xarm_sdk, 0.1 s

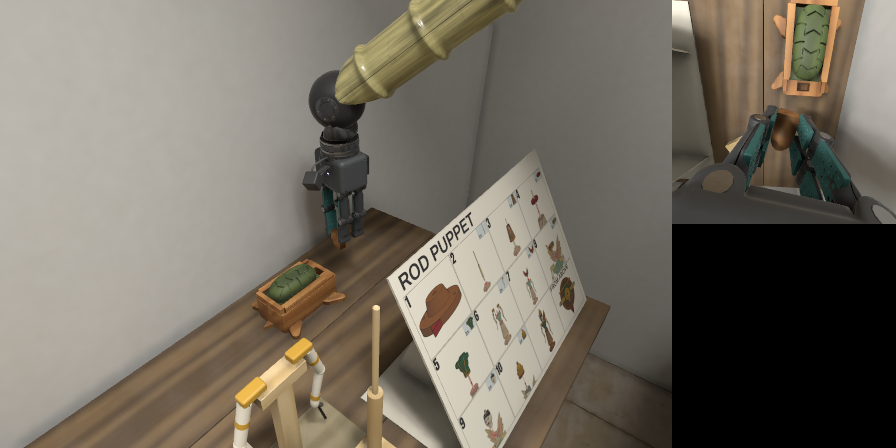R 820 -198 141, -1 -1 -100, 93 -36 -1, 27. Camera 454 333 587, 48 -67 -57, -83 -56 -4
arm.set_servo_cartesian([820.0, -197.8, 140.7, -179.6, 0.6, 68.9])
arm.set_gripper_position(208)

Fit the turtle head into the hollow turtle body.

arm.set_servo_cartesian([849.3, -172.9, 137.4, -180.1, 0.1, 79.4])
arm.set_gripper_position(0)
